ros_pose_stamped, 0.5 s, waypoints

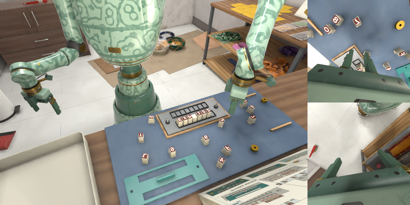R 365 -303 2, 0 0 -100, 0 100 0, 110. L 294 512 85, 0 0 -100, 97 -24 0, 32. Base. Camera 829 348 585, -70 -19 -69, -22 97 -5
right_pose: {position: {x: 0.3654, y: -0.3029, z: 0.0022}, orientation: {x: 0.000, y: -1.000, z: 0.000, w: 0.000}}
right_gripper: {position: 0.1100}
left_pose: {position: {x: 0.2935, y: 0.5121, z: 0.0854}, orientation: {x: -0.789, y: -0.615, z: 0.001, w: 0.000}}
left_gripper: {position: 0.0319}
base: {forward: 0.0000, left: 0.0000, turn_left: 0.000}

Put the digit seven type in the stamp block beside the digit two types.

right_pose: {position: {x: 0.3654, y: -0.3030, z: 0.0022}, orientation: {x: 0.000, y: -1.000, z: 0.000, w: 0.000}}
left_pose: {position: {x: 0.2913, y: 0.5930, z: 0.0725}, orientation: {x: -0.961, y: -0.275, z: -0.002, w: 0.001}}
left_gripper: {position: 0.0349}
